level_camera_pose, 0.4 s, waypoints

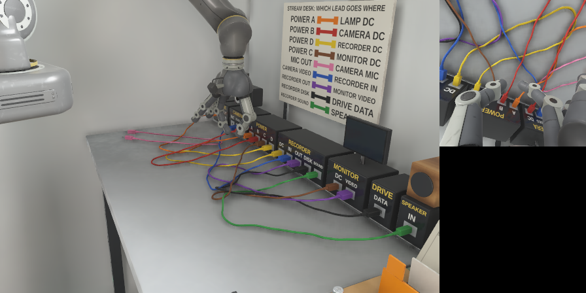R 39 326 1061, 1 100 4, -75 -2 66, 22, tips 0 -24 176, 30 124 157, 0 21 178, -30 123 158. Base. Camera 1267, 0 34 94, 100 0 0
R510581515501600504425498566022t500500500i500500500m500500500r500500500 B500500500

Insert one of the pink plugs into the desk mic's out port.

R489582524499600503402498521021t500501500r500502498
